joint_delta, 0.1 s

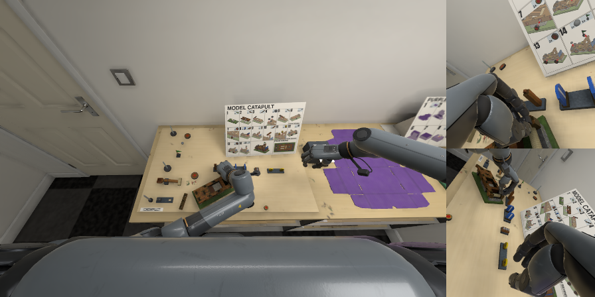R joints 7 92 -34 106 124 -42 -72, 432 -391 183, 1 0 -100, 42 91 0, 19, tips 17 29 124, 25 64 125, 6 65 125, -13 40 67. L joints 7 2 -60 81 -36 -88 96, 437 -15 75, 7 8 -99, -85 -52 -10, 7, tips 17 -34 123, 24 -57 125, 6 -58 124, -14 -42 56. Torso joints 871. Base. Head 0 56. Camera 121 0 774, 56 0 -83, 0 -100 0

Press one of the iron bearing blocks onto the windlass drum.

R501499500499500499500499t500500500i500500500m500500500r500500500 L502499500491501506504493t502482494i499511496m500509496r500500500 B500500500
